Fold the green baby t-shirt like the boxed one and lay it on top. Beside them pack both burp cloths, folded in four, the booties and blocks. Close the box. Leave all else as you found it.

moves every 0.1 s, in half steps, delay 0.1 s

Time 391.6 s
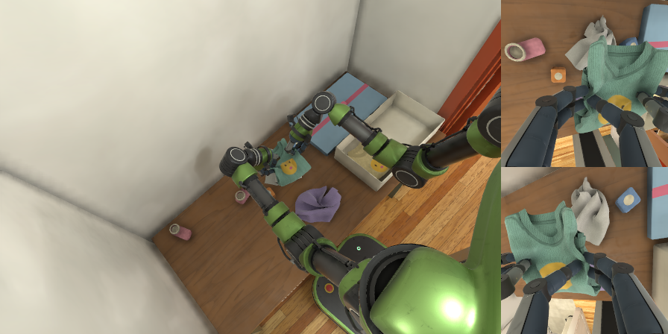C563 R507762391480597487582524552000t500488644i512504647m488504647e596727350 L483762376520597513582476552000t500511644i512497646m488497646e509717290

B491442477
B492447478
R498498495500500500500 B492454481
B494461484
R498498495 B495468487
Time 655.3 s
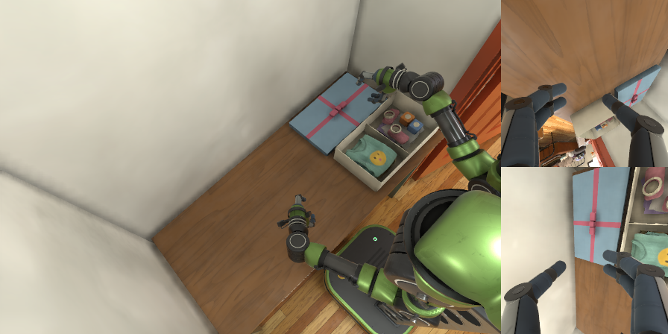C563 R571736432465585540564553444054t500464645i512535646m488535646e640723327 L510785338527582550473456586052t500535645i512466646m488466647e572721255

R497514514497500497500t500505500i500495500m500495500
R489530528493500495500
R481552546487502490500t500501500i500499500m500499500
R476570559484502487500t500504500i500497500m500497500
R473580567483504484500t500501500i500500501m500500501
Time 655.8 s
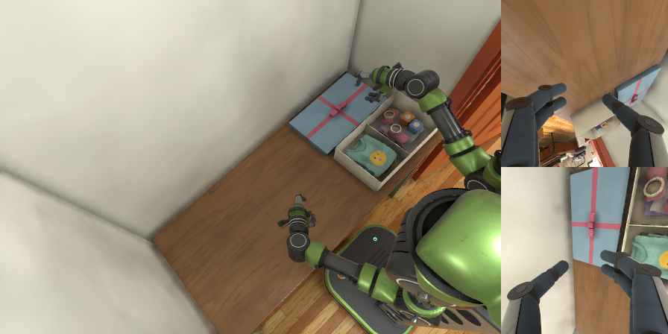C563 R570741436467587537565549442047t500468645i512531646m488532646e638724332 L510785338527582550473456586052t500535645i512466646m488466647e572721255

R473586567481502484500t500504500i500497500m500497500
R475588561481502484500t500499500i500499500m500499500
R477590558481502484500t500499500
R476592553481504484500t500499500
R475596550479504483500
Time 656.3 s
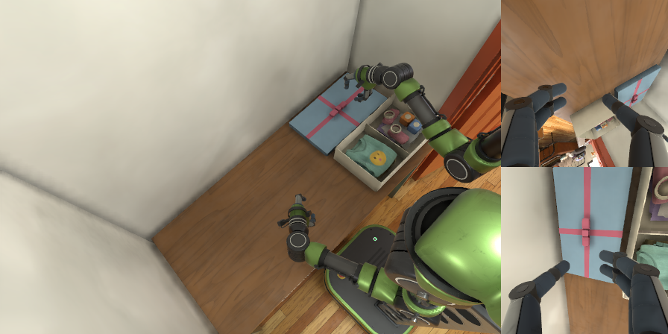C563 R564760450479595524569532435044t500469645i512530647m488530647e628724350 L510785338527582550473456586052t500535645i512466646m488466647e572721255

R477598547478506480500
R478598543476506480500
R481594536476506480500
R482588529478506480500
R487572521483504484500
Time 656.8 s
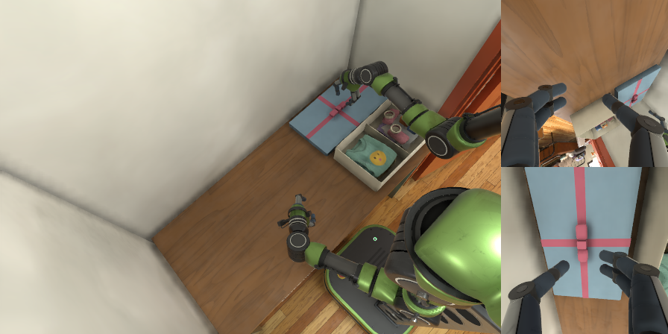C563 R560781460493600507569510429044t500469645i512530647m488530647e618719368 L510785338527582550473456586052t500535645i512466646m488466647e572721255

R490552513487504488500
R496530505
hold
hold
hold
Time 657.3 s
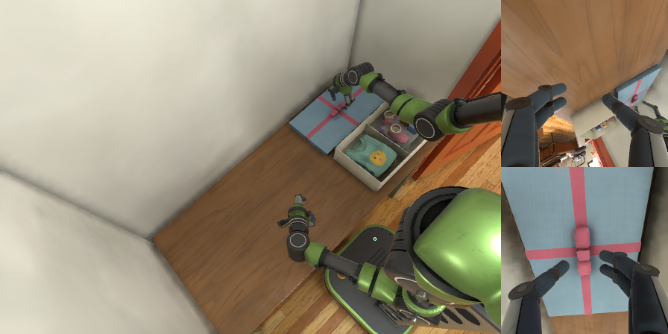C563 R558792463501600498568498426044t500469645i512530647m488530647e611714379 L510785338527582550473456586052t500535645i512466646m488466647e573721255

hold
hold
R500512500
R500526500
R500536500500502500500
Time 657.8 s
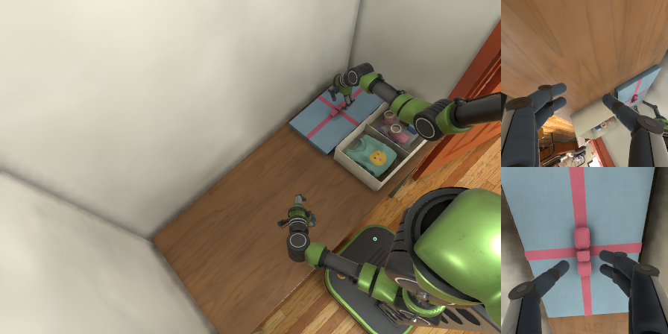C563 R558793463501600498568498426044t500469645i512530647m488530647e611713379 L510785338527582550473456586052t500535645i512466646m488466647e572721255

R500538500
R498540499
R498536499500502500500
R500524500
R501512498
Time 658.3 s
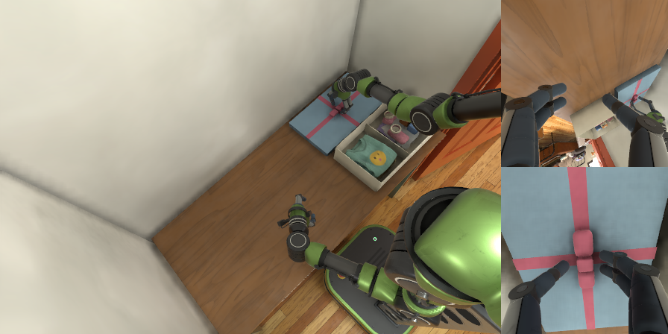C563 R557802464501600498567497426044t500469645i512530647m488530647e608711383 L510785338527582550473456586052t500535645i512466646m488466647e573721255

hold
hold
hold
Rt500505500i500495500m500495500
hold
Rt500505500i500495500m500495500
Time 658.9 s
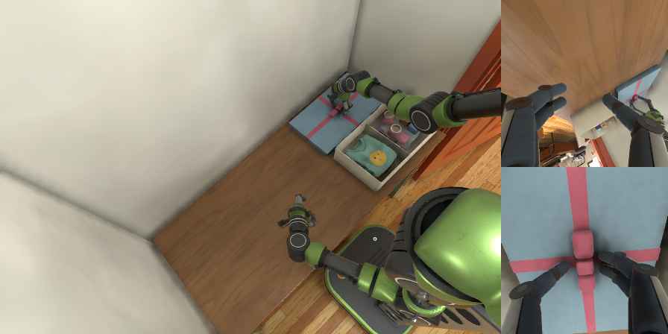C563 R557803464501600498566497425039t500471645i512528647m488528647e608710384 L510785338527582550473456586052t500535645i512466646m488466647e573721255

Rt500505500i500495500m500495500
Rt500505500i500495500m500495500
Rt500505500i500495500m500495500
Rt500505500i500495500m500495500
Rt500505500i500495500m500495500
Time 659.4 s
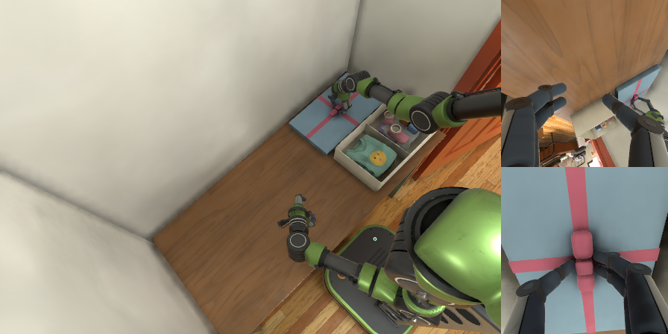C563 R557803464501600498566497425025t500479645i512521647m488521647e608710384 L510785338527582550473456586052t500535645i512466646m488466647e573721255

Rt500501500i500499500m500499500
Rt500509497i500493498m500493498
Rt500517493i500486495m500487495
Rt500523489i500481492m500482492
hold
Rt500522490i500481493m500482493
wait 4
R501490498
R501484498
